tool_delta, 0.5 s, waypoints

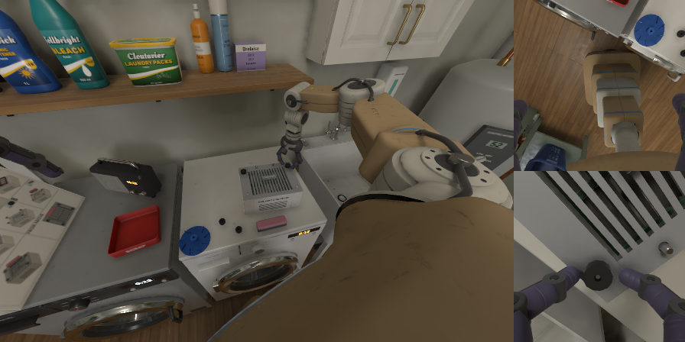R 140 520 578, -1 100 1, -84 -1 55, 34, tips 0 -26 146, 0 25 147. L -339 163 119, 0 100 0, 71 0 71, 126, tips 0 75 146, 0 -74 147. Base. Head -45 44. Camera 649, 0 70 72, 100 0 0

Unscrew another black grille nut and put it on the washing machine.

R500498501501499632499t500499500i500500500 L500500500500500500500 B500500500
